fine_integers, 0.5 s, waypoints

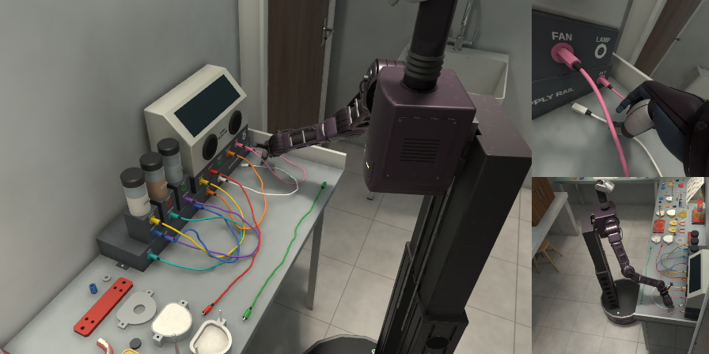R 396 -551 39, 34 -9 -94, -1 -100 9, 10, tips 12 24 104, 13 55 106, 5 36 62, -8 34 55, -18 33 50. Base. Camera 278 785 1012, 6 -78 -62, -100 -8 0
39614,-55131,3863,30071,17,5290,962,1215,2373,10450,1277,5545,10562,548,3645,6221,-827,3392,5529,-1801,3270,4988,0,0,0

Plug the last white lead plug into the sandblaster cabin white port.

41235,-55132,1149,30588,382,5345,993,1231,2373,10454,1319,5529,10543,548,3646,6192,-833,3394,5539,-1780,3270,4993,22,-3,5
